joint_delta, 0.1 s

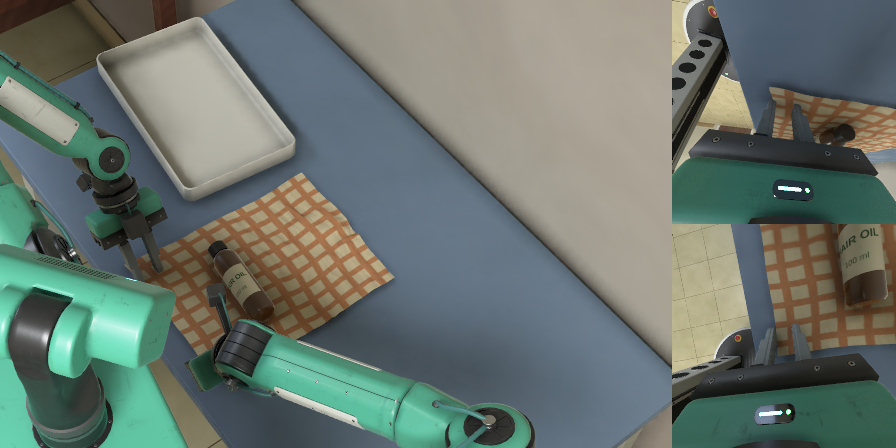R joints 86 -7 -112 112 -119 44 33, 289 230 16, -6 50 -86, 99 13 0, 24. L joints 23 112 -71 130 124 -33 86, 264 428 16, 7 -50 -87, 99 13 1, 24. Torso joints 640. Camera 9 -555 1503, 31 50 -81, 88 -47 4

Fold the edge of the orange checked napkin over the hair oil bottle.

R499497496493506499494492 L498493501494498500501492 T499
